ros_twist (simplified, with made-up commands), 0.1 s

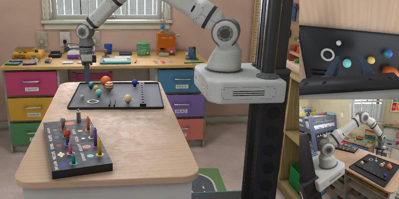R 660 -214 97, 0 0 -100, 12 -99 0, 46. Base. Camera 527 1598 553, -9 -95 -30, -100 9 1

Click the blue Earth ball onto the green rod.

twist: {linear: {x: -0.007, y: -0.227, z: -0.022}, angular: {x: 0.00, y: 0.00, z: 0.00}}
gripper: {position: 0.046}
cmd_vel: {linear: {x: 0.000, y: 0.000}, angular: {z: 0.00}}
